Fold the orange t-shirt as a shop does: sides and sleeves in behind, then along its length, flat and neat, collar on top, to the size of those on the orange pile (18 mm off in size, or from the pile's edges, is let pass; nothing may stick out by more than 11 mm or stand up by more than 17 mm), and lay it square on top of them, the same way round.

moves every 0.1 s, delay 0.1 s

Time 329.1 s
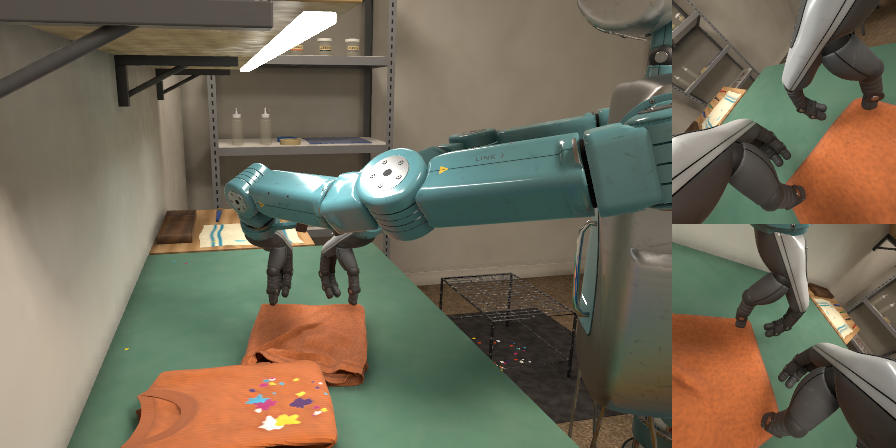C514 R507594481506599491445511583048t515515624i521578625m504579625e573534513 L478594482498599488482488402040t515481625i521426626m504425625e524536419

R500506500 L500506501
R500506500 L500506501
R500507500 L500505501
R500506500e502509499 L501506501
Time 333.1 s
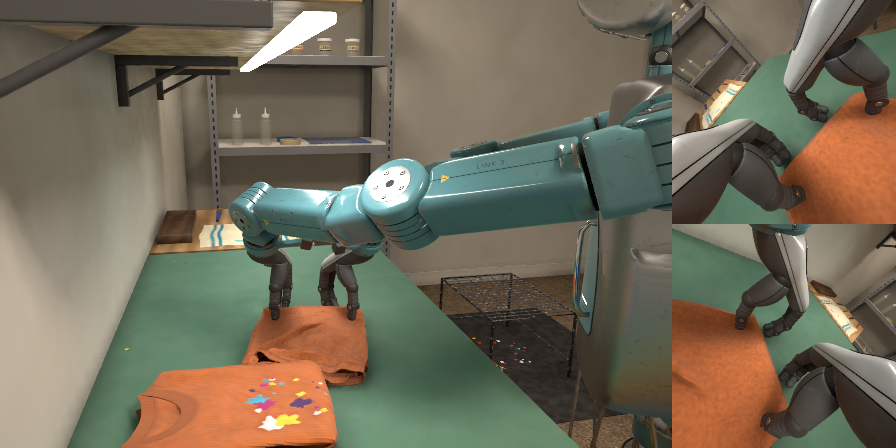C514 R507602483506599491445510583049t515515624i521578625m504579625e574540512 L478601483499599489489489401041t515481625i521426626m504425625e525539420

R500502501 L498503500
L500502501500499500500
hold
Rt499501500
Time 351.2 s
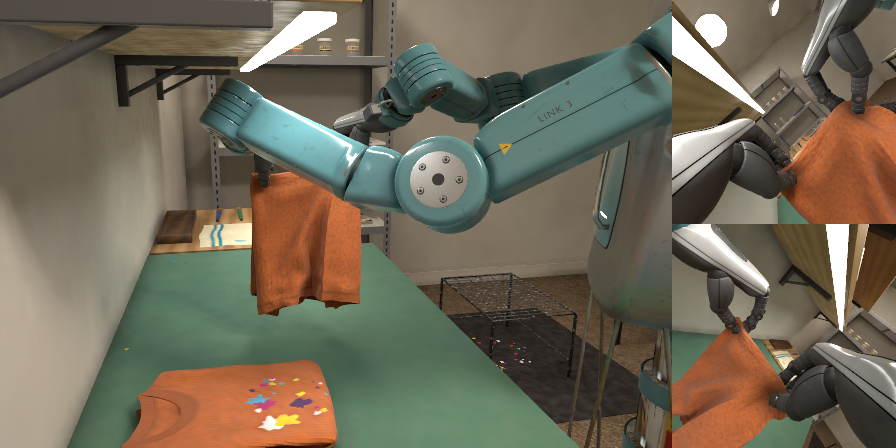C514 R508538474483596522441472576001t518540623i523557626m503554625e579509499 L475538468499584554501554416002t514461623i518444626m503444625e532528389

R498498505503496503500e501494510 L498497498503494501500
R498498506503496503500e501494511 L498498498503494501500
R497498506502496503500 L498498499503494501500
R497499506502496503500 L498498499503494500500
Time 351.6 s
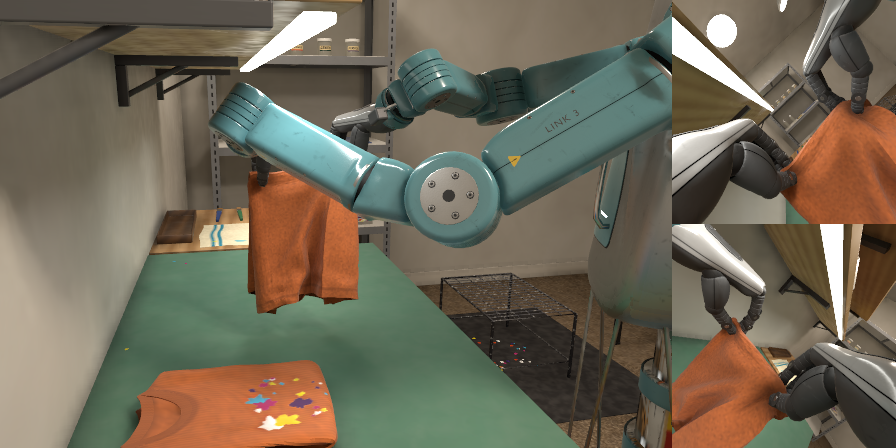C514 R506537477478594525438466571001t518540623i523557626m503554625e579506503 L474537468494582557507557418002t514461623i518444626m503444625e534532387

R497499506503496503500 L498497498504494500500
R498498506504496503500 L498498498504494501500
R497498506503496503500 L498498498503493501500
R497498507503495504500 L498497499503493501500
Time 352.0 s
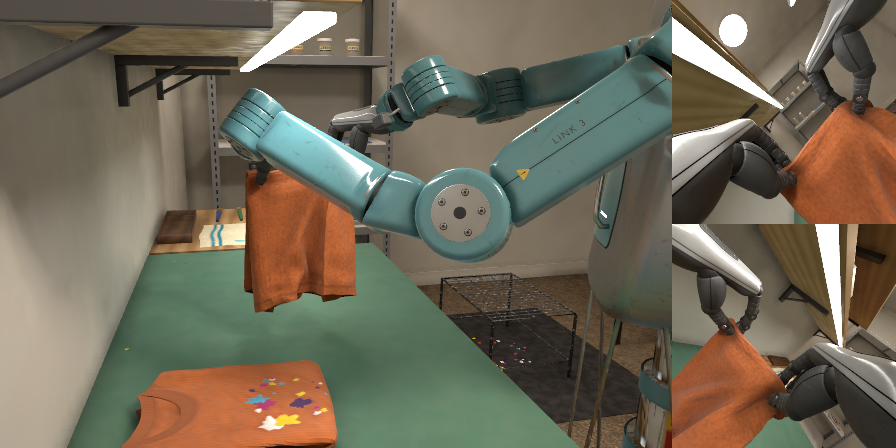C514 R505537479473592528435461565001t518540623i523557626m503554625e580506507 L473537467489579560514561422002t514461623i518444626m503444625e536536385

R497498507503495504500 L498497499503494501500
R497498507503495504500i496478490m502489495 L499497499503494501500
R497497507503495504500 L499497498503493501500
R497497507504496504500 L499497498503493501500
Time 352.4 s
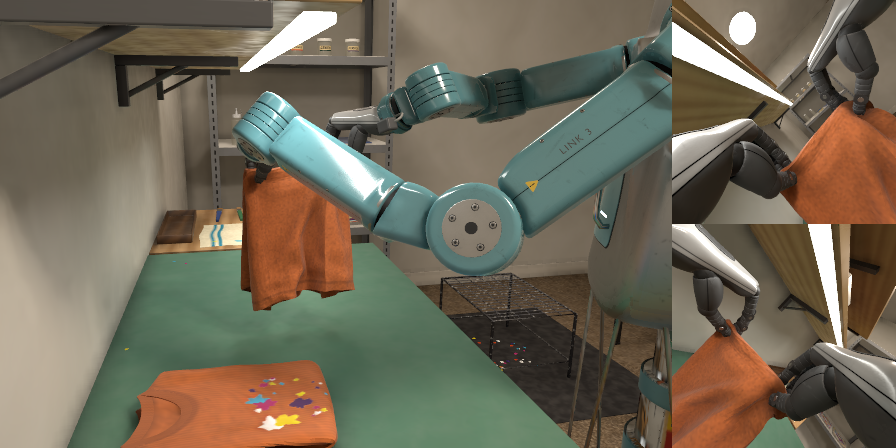C514 R503536482466589529433455559001t518540623i524557626m504554626e581506511 L473536467482577562520564426002t514461623i518444626m503444625e539539384

R496498507504496504500 L499497499503493501500
R496498506503495504500 L499497499503493501500
R496497507503495505500 L499497498502494501500
R497498507503495505500 L500497498502494501500
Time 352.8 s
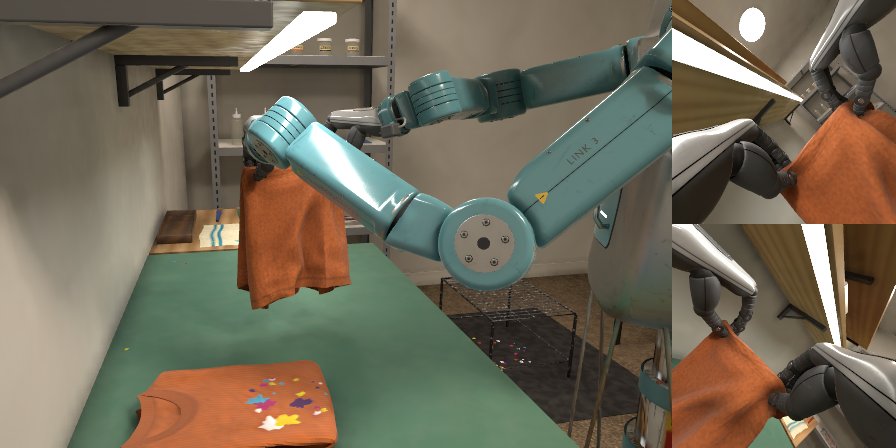C514 R501535484459586531432448552001t519540623i524557626m505554626e583506514 L472535467476574562526567431002t514461623i518444626m503444625e542542383

R496498507503496505500 L500497499502494501500
R496498506503496504500m500488494 L500497499503493501500
R496497506503496504500 L499496499503494501500
R497497507503495505500e504496510 L500496499502494501500
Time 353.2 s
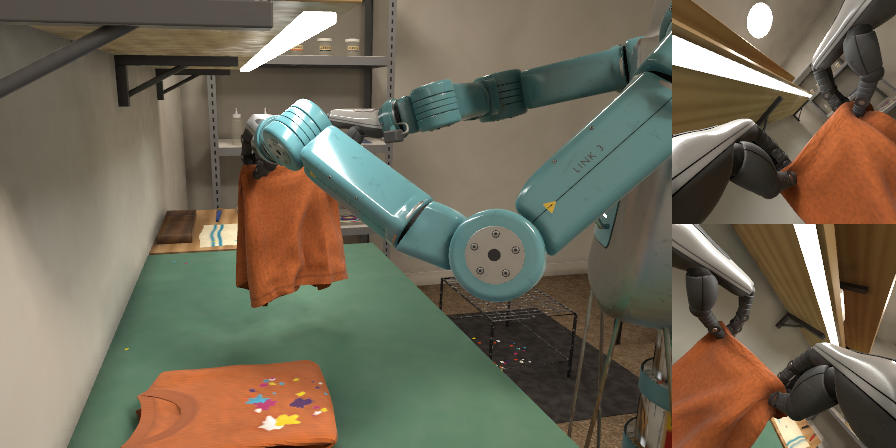C514 R499534487452581532432442545001t519540623i524557626m504554626e585506518 L472534467469572562532570435002t514461623i518444626m503444625e545545383

R497498507502496505500 L500497499502494501500
R496498507502496505500 L500497499502494501500
R496498505502496504500i495477490 L500497499501494501500
R497498505503496504500 L500496499501494501500e503503498
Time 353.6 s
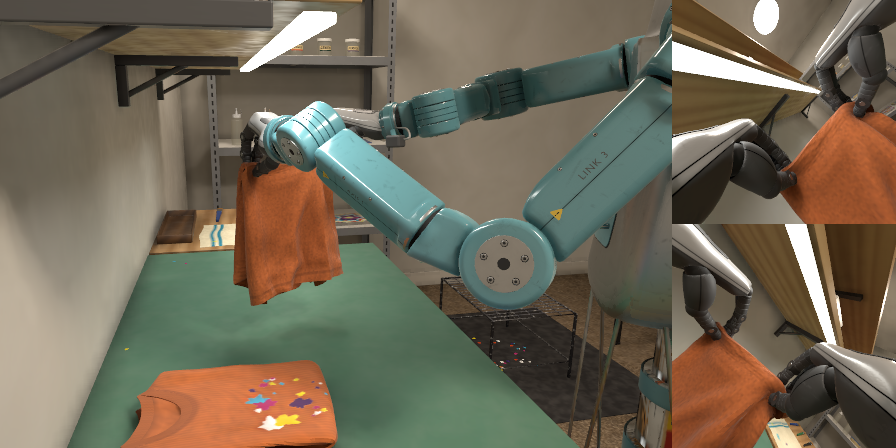C514 R497533489444577532433436538000t519540623i524557626m503553626e586505521 L472533466463570561536571440002t514461623i518444626m503444625e549547384

R497498506503496505500t500527487 L500496499502495501500e502502495
R497497505502497505500 L500497499502495501500e502503496
R497497505501497504500 L500497499501495501500
R497498506502497504500 L500498499501496501500e503502499
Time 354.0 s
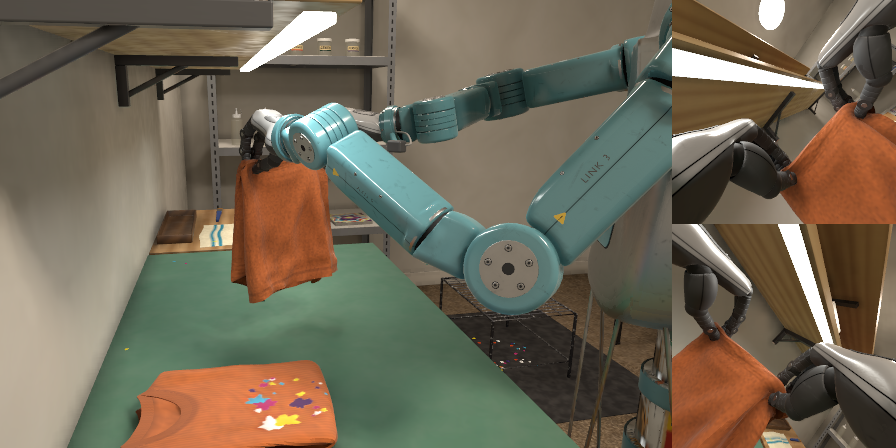C514 R496532491438572531436431533000t519540624i524557627m503553626e588505524 L472532466458569559540573444002t514461623i518444626m503444625e550549384

R497498506502497504500 L500497499501496501500e502501497
R497499504501498503500 L500497499501496501500
R498499504501498503500 L500498500501497501500
R498499504501498503500 L500498500501498501500
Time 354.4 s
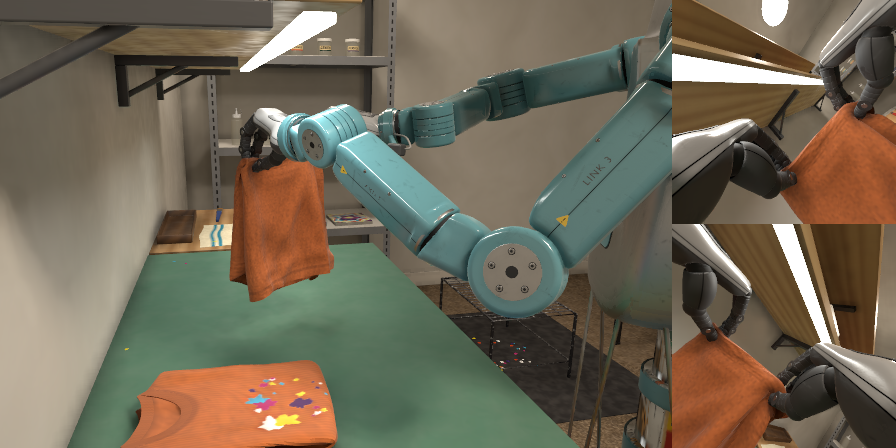C514 R494531492434569530438427529000t519540624i524557627m503553626e589505526 L472531466454567558542574447002t514461623i518444626m503444625e551550384

hold
R500499502 L500499499500499500500
L500499499
hold
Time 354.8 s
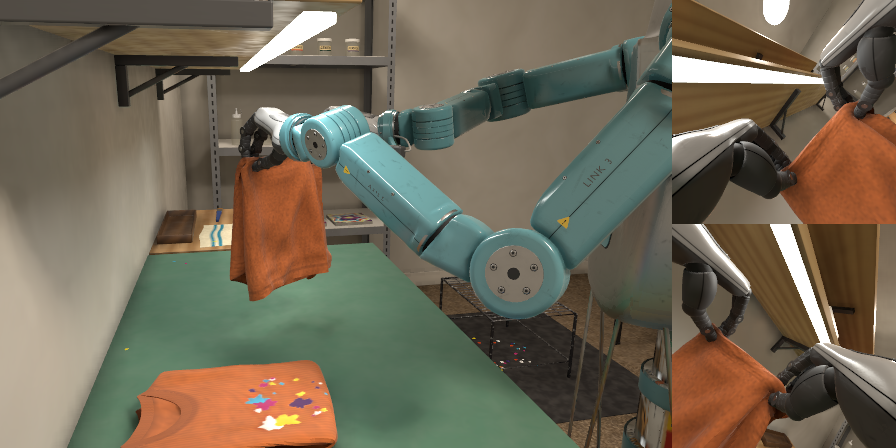C514 R493531492432567529439426527000t519540623i524557627m503553626e589506526 L472531466453567557542574448002t514461623i518444626m503444625e552550385

hold
hold
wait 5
B500500502
B500499511
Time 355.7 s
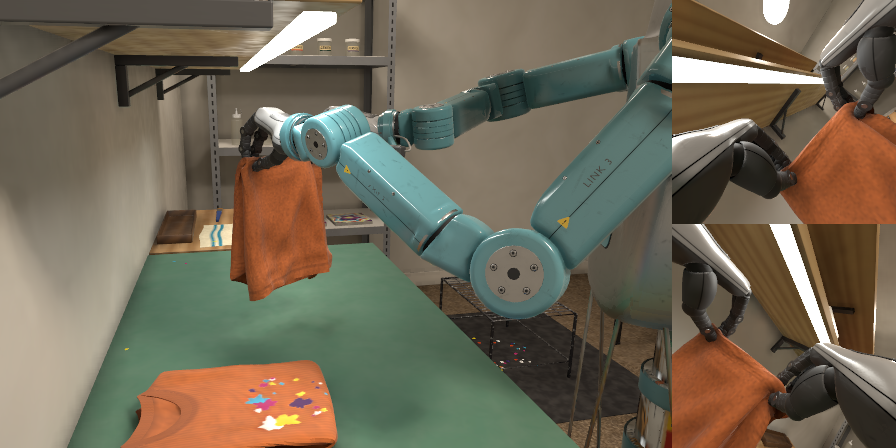C514 R493531492432567529439426527000t519540623i524557627m503553626e589506526 L472531466453567557542574448002t514461623i518444626m503444625e552550385

B501497524
B502495536
B503494547
B503493557
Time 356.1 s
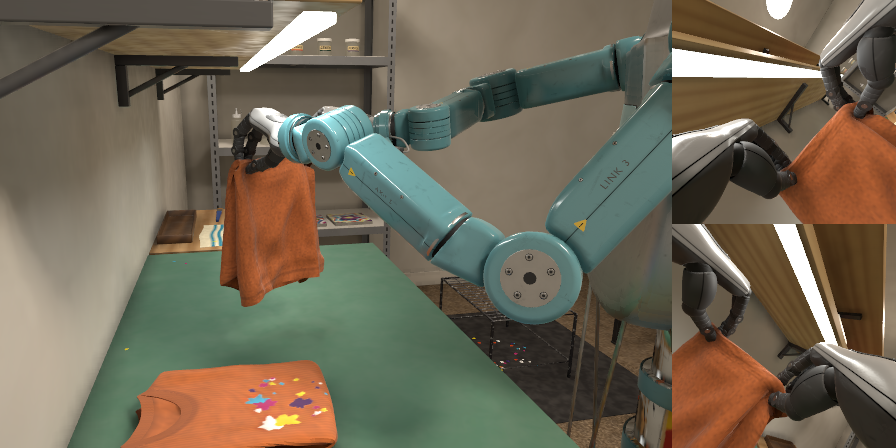C514 R490531484430567525437426523000t519540624i524557627m503553626e583506525 L470531457449567554546574451002t514461623i518444626m503444625e555550381

B503493565
B503492571
B504492574
B504491574
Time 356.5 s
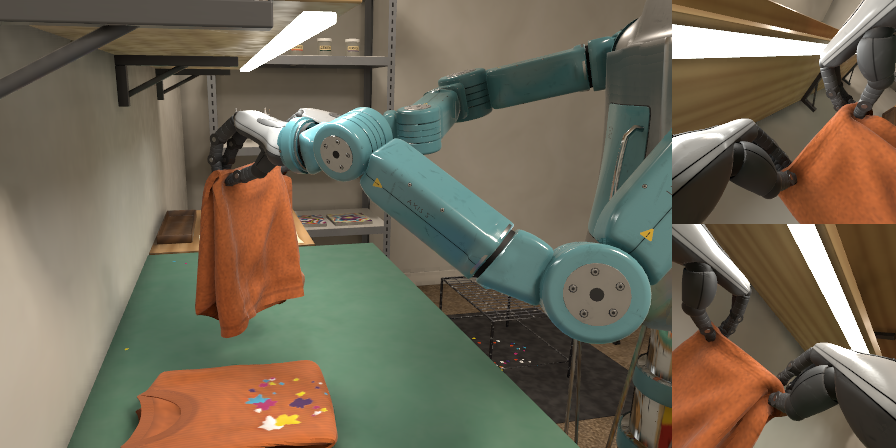C514 R481531459427567511434426510000t519540624i524557627m503553625e565506516 L467531428440567543554574461002t514461623i518444626m503445625e566550370

B504491572
B504492569
B503493563
B503494555
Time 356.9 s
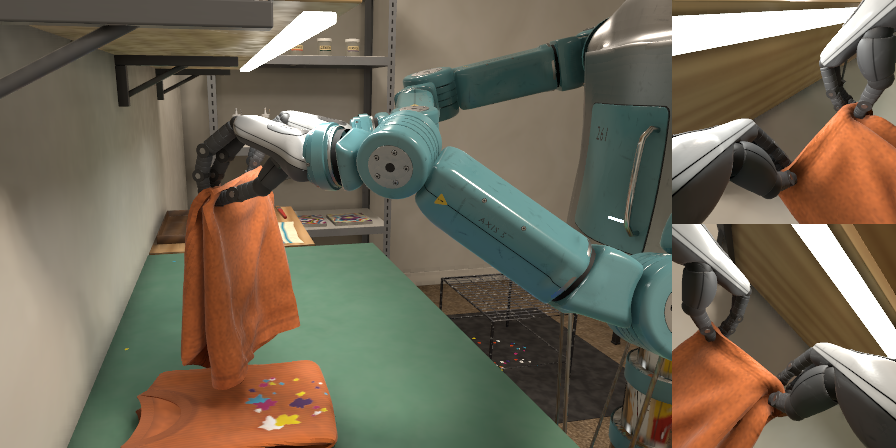C514 R477531428426567494433426495000t519540624i524557627m503553625e546506503 L471531395431567528562574474002t514461623i518444626m503445625e580550361

B502495545
B501496533
B501497520
B501499508
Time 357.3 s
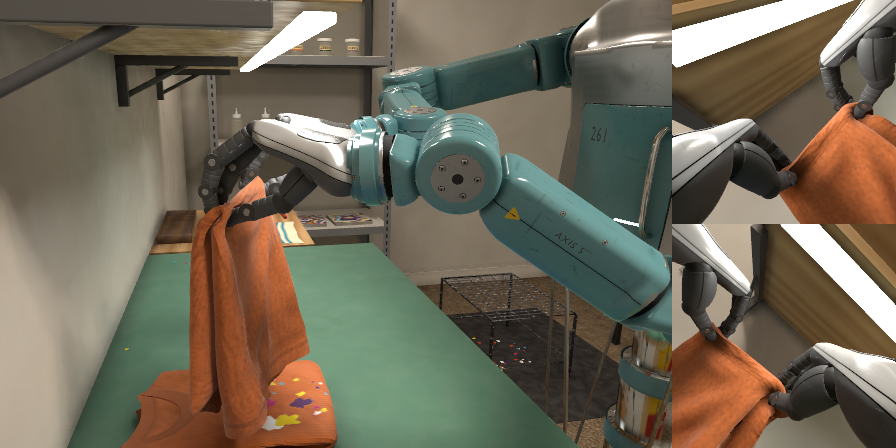C514 R479531408428567484434426486000t519540624i524557627m503552625e537506492 L477531374428567518565574483002t514461623i518444626m503445625e590550356

hold
hold
hold
hold
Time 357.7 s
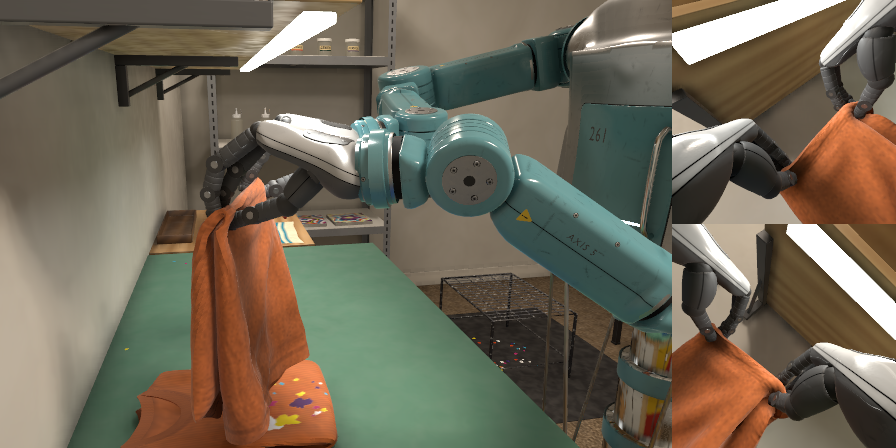C514 R479531406428567483435426485000t519540624i524557627m503552625e535506491 L477531372428567517565574484002t514461623i518444626m503445625e591550356

hold
R500500500 L500500500
hold
hold
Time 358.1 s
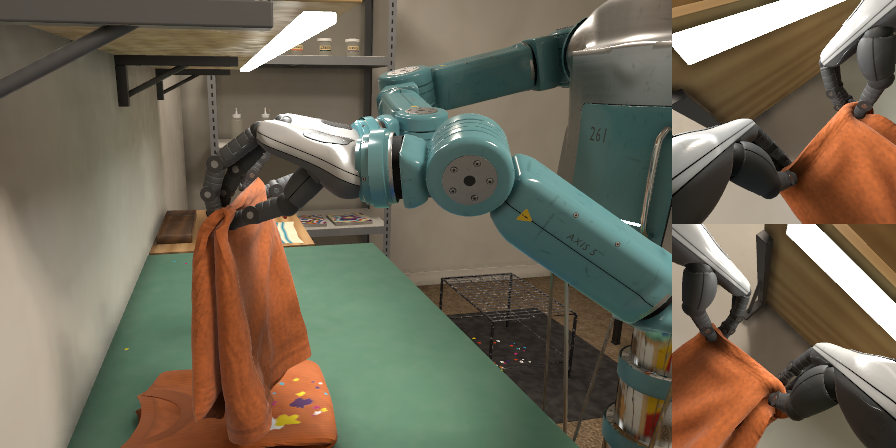C514 R479531406428567483435426485000t519540624i524557627m503552625e536506491 L477531373428567517565574484002t514461623i518444626m503445625e591550356

hold
hold
hold
hold
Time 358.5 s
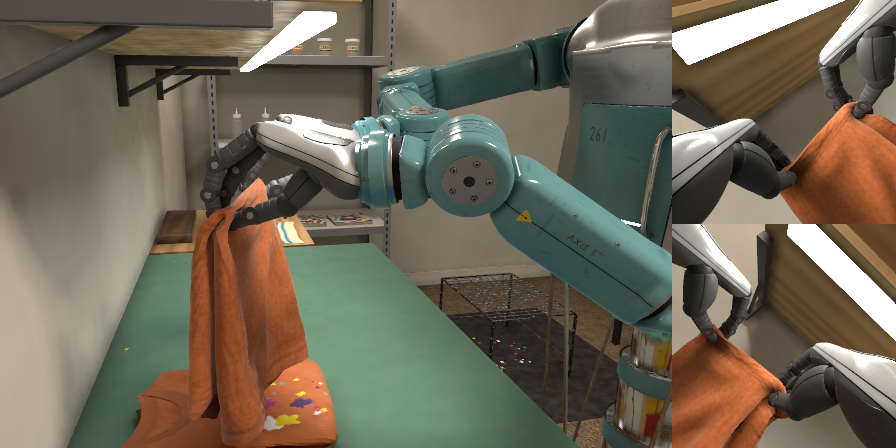C514 R479531406428567483435426485000t519540624i524557627m503552625e536506491 L477531373428567517565574484002t514461623i518444626m503445625e591550356

hold
hold
hold
hold
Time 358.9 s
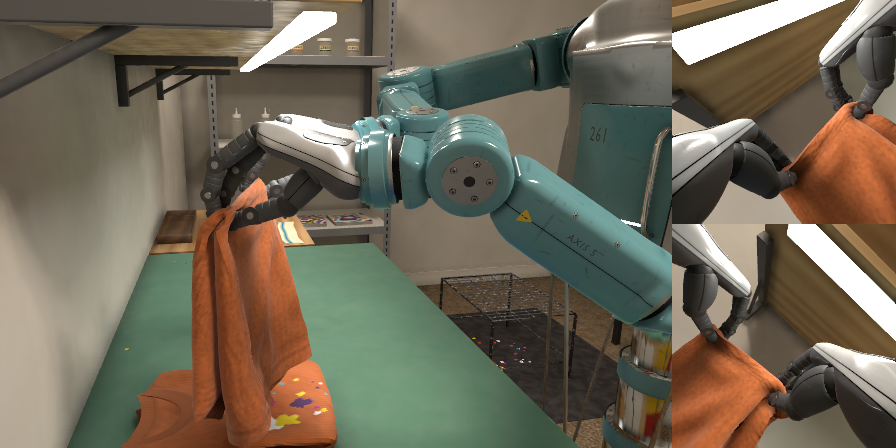C514 R479531406428567483435426485000t519540624i524557627m503552625e536506491 L477531373428567517565574484002t514461623i518444626m503445625e591550356

hold
hold
hold
R498499502501499500500 L500499501500499500500
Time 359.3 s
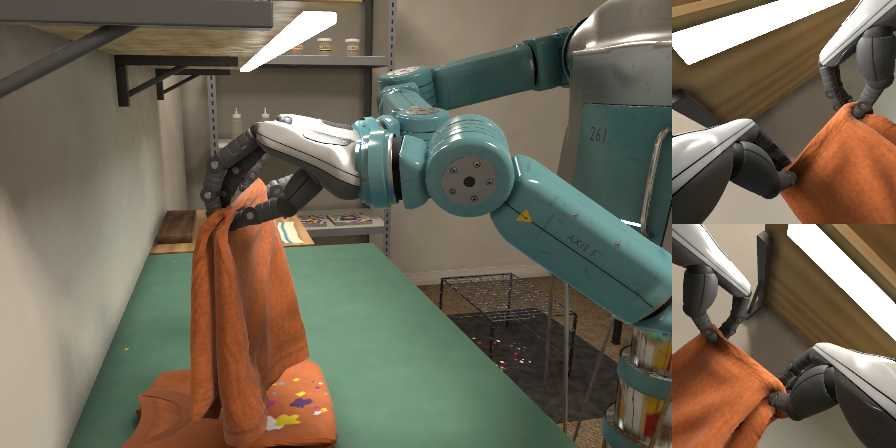C514 R479531406428567483435426485000t519540624i524557627m503552625e536506491 L477531373428567517565574484002t514461623i518444626m503445625e591550356

R497500503503499501500 L499499502499498500500e500500500
R496500504504498501500 L499499503498497500500
R495499504504498501500 L499499503498496501500e500501502
R494499505504498502500 L499499505499496501500
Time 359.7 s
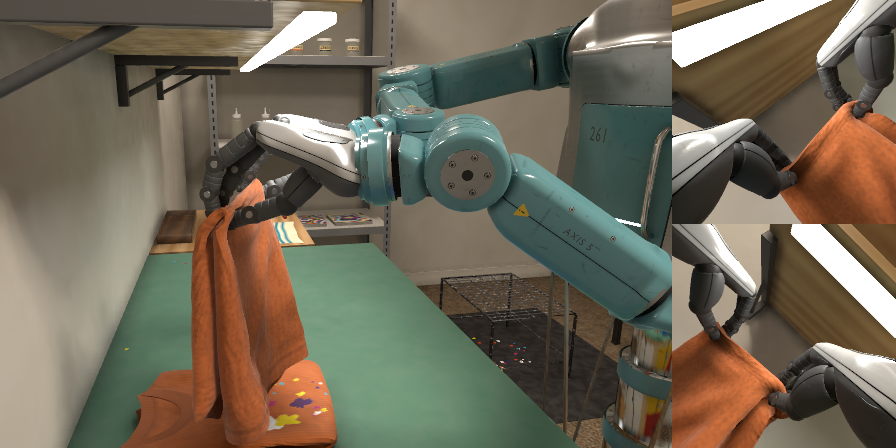C514 R478531407428567484436426480000t519540624i524557627m503552625e535505492 L477531373427567514566574485002t514461623i518444626m503445625e590550357

R494500506505497502500 L499500505498496501500e500501506
R494500506506497502500 L498500506498496501500e499501507
R493500506506497502500 L498499506498495501500e498501509
R493500506506497502500 L498500506498495500500e498502511
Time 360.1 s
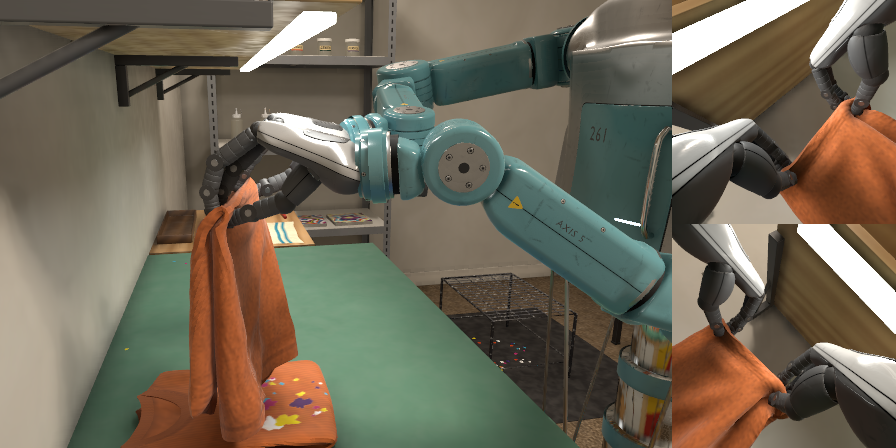C514 R476531409426566486439426472000t519540624i524557627m503552625e535503494 L476531376426567507566574487002t514461623i518444626m503445625e590551359

R493500506506496502500 L498500506498495500500e498502512
R493500506507496502500 L498500507498495501500e498502512
R493500507507497502500 L498499506497495501500e499501511
R493500506506497502500 L498499506497495501500e498500511
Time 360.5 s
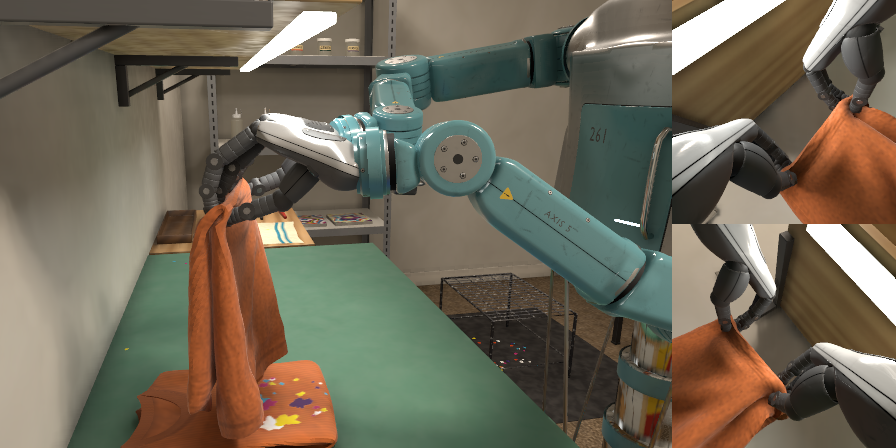C514 R473531411425566489442428462000t519540624i524557627m503552625e534501497 L475531378425566500566574489002t514461623i518444626m503445625e590552364

R493500506506497501500 L498500505498495501500e498500511
R493500506506497501500 L498500506498495501500e498501511
R493499506506497502500 L498500505498495500500e498500509
R494500505505497502500 L498500504498496500500e498499508
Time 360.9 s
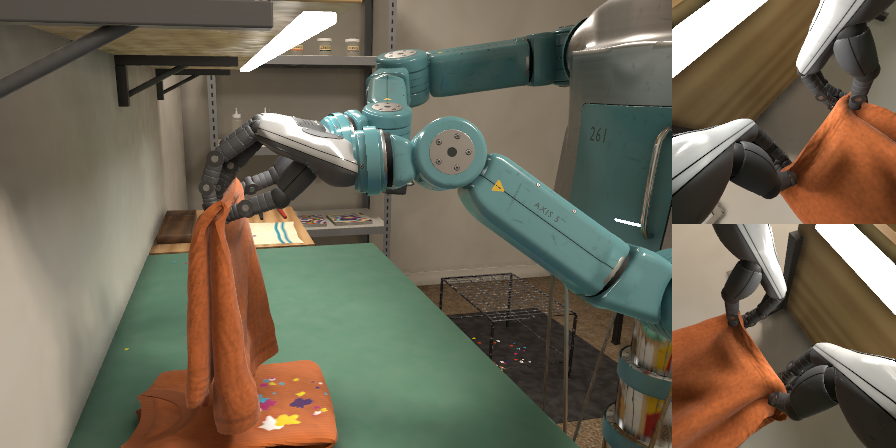C514 R470531413425565491446430453000t519540624i524557627m503552625e534498499 L474531380425565492566575491002t514461623i518444626m503445625e589552369

R494500505504498502500 L498500504498496501500e499499506
R495500505504498501500 L499501504e499500504
R496499504504498501500 L499500503499498500500e498500502
L499500501499498500500e499499501
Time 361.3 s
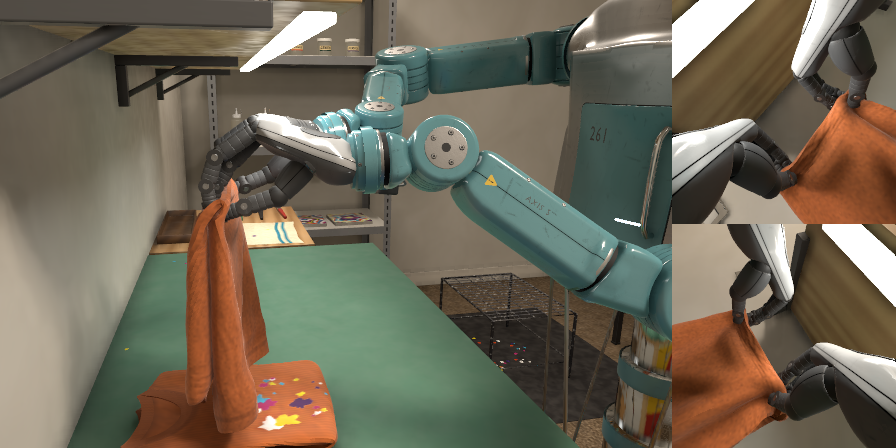C514 R469531415424564492449432447000t519540624i524557627m503552625e534497501 L474531382425565487566575493002t514461623i518444626m503445625e588552372

hold
R499500501
hold
hold
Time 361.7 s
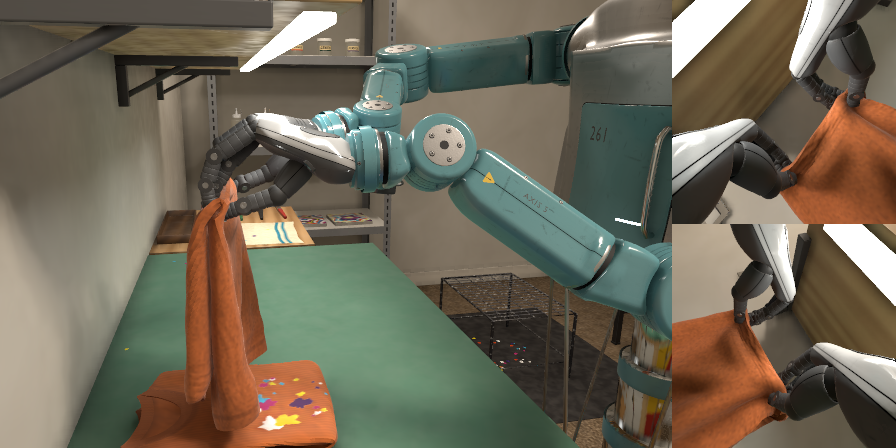C514 R468531415423564492449433446000t519540624i524557627m503552625e534496501 L473531382425564485566575493002t514461623i518444626m503445625e588552372

hold
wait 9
R495500501 L496500498
R490500500 L491500498e493495493
R486500499 L487501497e490492488
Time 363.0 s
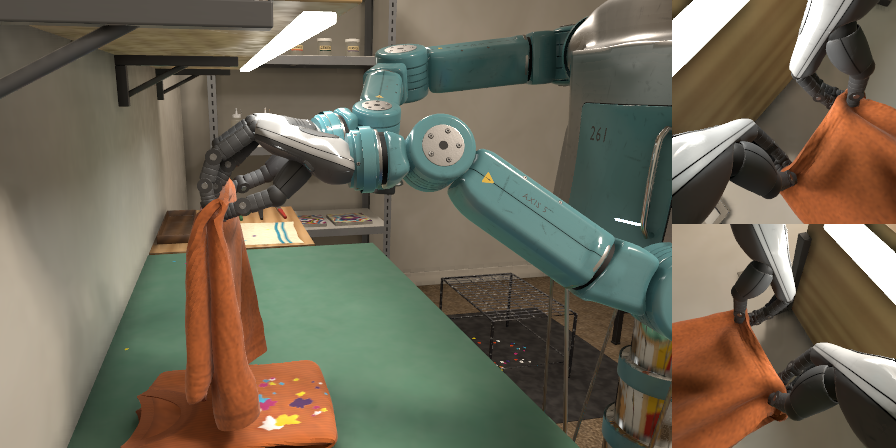C514 R468531415423564492449433446000t519540624i524557627m503552625e534496501 L473531382425564485566575493002t514461623i518444626m503445625e588551372

R485501498 L485501496e488491486
R483501498 L484500496e488489486
R482501498500500501500 L483500496e487488487
R482500498 L483501496e487487489
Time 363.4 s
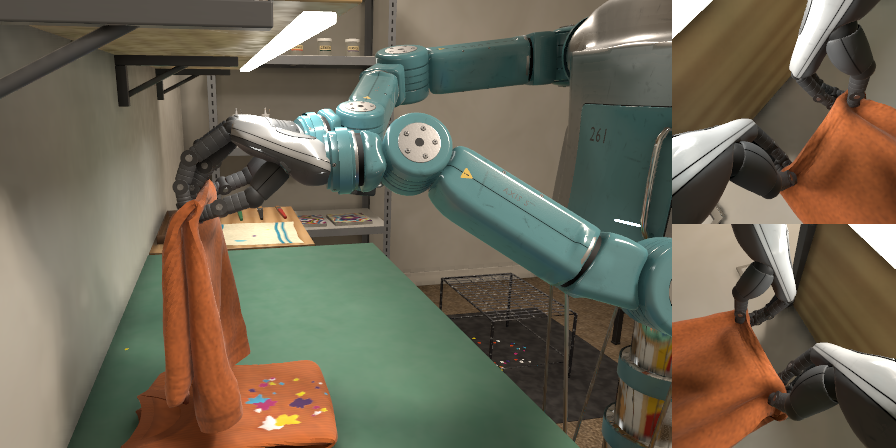C514 R461532414424564492449433446000t519540624i524557627m503552625e534497498 L467531381425564485566575493002t514461623i518444626m503445625e583547367

R481501499 L482502496500500501500e487486490
R481500498 L482501496e487485491
R481501498 L482502495
R482502498 L482503495
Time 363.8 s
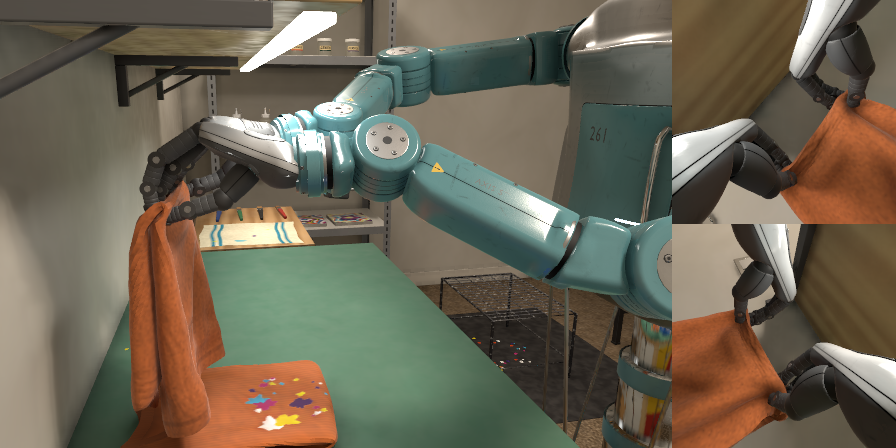C514 R454532413423563492450433446000t519540624i524557627m503552625e534497493 L459532380424564485565576493002t514461623i518444626m503445625e577542363

R482502499 L483502496
R483502499499500501500 L485502496
R485502499 L486502496500500501500
R486503499500501501500 L486503496
